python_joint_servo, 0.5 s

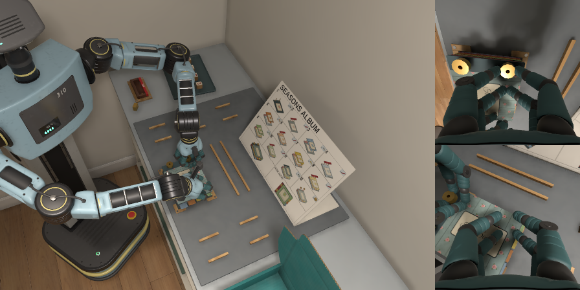R joints 74 1 -88 54 -79 50 -132, 548 157 73, 6 64 -77, 100 -9 0, 17, tips 19 -16 131, 19 17 131, -19 16 131, -19 -16 131. L joints 64 54 -73 108 -105 90 114, 452 224 64, 0 0 -100, 45 89 0, 18, tips 19 17 131, 19 -17 130, -19 -8 127, -19 6 127. Torso joints 674. Base. Camera 903 -374 1132, -30 53 -79, 84 54 4
right.servo_j([1.297, 0.010, -1.528, 0.941, -1.374, 0.869, -2.296])
right.gripper.move(0.017)
right.move_thumb(0.019, -0.016, 0.131)
right.move_index(0.019, 0.017, 0.131)
right.move_middle(-0.019, 0.016, 0.131)
right.move_ring(-0.019, -0.016, 0.131)
left.servo_j([1.123, 0.947, -1.273, 1.879, -1.840, 1.578, 1.992])
left.gripper.move(0.018)
left.move_thumb(0.019, 0.017, 0.131)
left.move_index(0.019, -0.017, 0.130)
left.move_middle(-0.019, -0.008, 0.127)
left.move_ring(-0.019, 0.006, 0.127)
torso.move(0.674)
base.move(0.000, 0.000, 0.000)

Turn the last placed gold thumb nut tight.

right.servo_j([1.289, 0.007, -1.531, 0.936, -1.377, 0.862, -2.302])
right.move_thumb(0.019, -0.016, 0.130)
right.move_index(0.019, 0.016, 0.132)
right.move_middle(-0.019, 0.017, 0.132)
right.move_ring(-0.019, -0.023, 0.133)
left.servo_j([1.188, 0.981, -1.364, 1.966, -1.808, 1.542, 0.764])
left.gripper.move(0.004)
left.move_thumb(0.019, 0.014, 0.130)
left.move_index(0.019, -0.013, 0.129)
left.move_middle(-0.019, -0.015, 0.129)
left.move_ring(-0.019, 0.013, 0.129)
torso.move(0.672)
